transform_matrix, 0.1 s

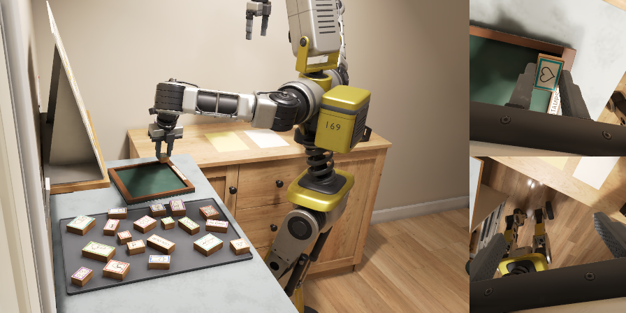R 386 -254 451, 0 0 -100, 0 -100 0, 110. L 501 162 63, 18 -10 -98, -51 -86 0, 30. Base. Camera -419 1330 756, 43 -80 -42, -86 -50 7
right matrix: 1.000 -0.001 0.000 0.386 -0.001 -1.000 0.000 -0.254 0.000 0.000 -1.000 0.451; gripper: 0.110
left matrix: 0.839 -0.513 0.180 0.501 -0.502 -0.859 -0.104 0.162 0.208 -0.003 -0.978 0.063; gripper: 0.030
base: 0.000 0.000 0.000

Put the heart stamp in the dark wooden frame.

left matrix: 0.843 -0.509 0.176 0.501 -0.498 -0.861 -0.108 0.163 0.206 0.003 -0.979 0.060; gripper: 0.021
